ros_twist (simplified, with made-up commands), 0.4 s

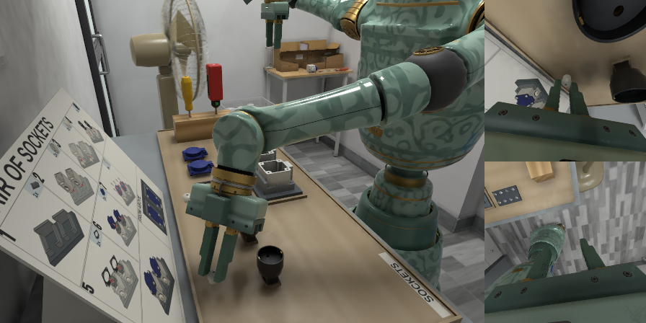R 347 -309 1121, 0 0 -100, 0 -100 0, 54. L 718 346 879, 36 34 -87, -71 71 -1, 17. Base. Camera 779 697 1236, -27 -85 -44, -95 31 -2

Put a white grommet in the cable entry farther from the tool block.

right_twist: {linear: {x: 0.000, y: 0.000, z: 0.000}, angular: {x: 0.00, y: 0.00, z: 0.00}}
right_gripper: {position: 0.054}
left_twist: {linear: {x: -0.050, y: -0.041, z: 0.151}, angular: {x: -0.24, y: -0.26, z: 0.33}}
left_gripper: {position: 0.013}
cmd_vel: {linear: {x: 0.000, y: 0.000}, angular: {z: 0.000}}
